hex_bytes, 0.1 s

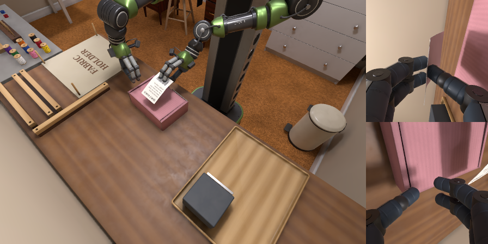R -198 561 568, 31 84 -45, 61 -54 -58, 18, tips 0 -18 145, 12 17 147, -12 17 146. L -66 527 533, -69 12 -72, 8 99 9, 0, tips 0 7 145, 12 -6 146, -12 -5 146. Base. Camera 690, 1 84 54, 100 -1 0

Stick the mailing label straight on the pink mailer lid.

800800800800800800DA5800800800800800800800800800800800800800800800FFF800800800800800800800800800800800800
